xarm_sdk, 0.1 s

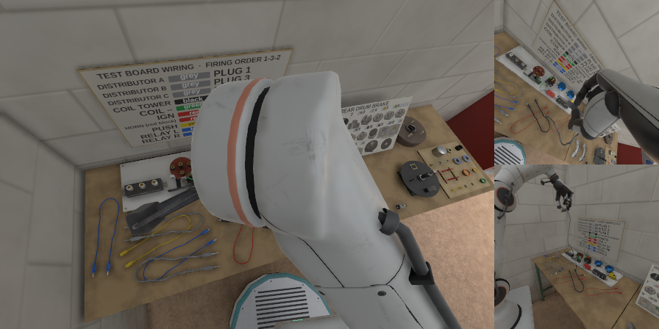R 522 311 605, -9 -24 -97, 97 19 -14, 0, tips 25 51 155, 28 78 157, 10 64 89, -15 61 80, -32 59 72. Base. Camera 360 365 989, 43 -14 -89, -9 -99 11
arm.set_servo_cartesian([522.0, 310.7, 604.5, -172.0, 12.8, 102.7])
arm.set_gripper_position(0)
arm.move_thumb(24.5, 50.7, 155.5)
arm.move_index(27.7, 78.3, 157.4)
arm.move_middle(9.5, 64.2, 89.1)
arm.move_ring(-14.5, 60.8, 79.6)
arm.move_little(-31.8, 59.2, 72.3)
base.move(0.0, 0.0, 0.0)

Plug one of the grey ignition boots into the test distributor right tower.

arm.set_servo_cartesian([521.8, 312.2, 604.7, -172.2, 12.1, 103.7])
arm.set_gripper_position(1)
arm.move_thumb(30.3, 73.7, 142.5)
arm.move_index(29.9, 58.3, 144.3)
arm.move_ring(-14.7, 61.1, 79.4)
arm.move_little(-31.3, 59.2, 72.2)
base.move(-0.2, 0.1, 0.0)
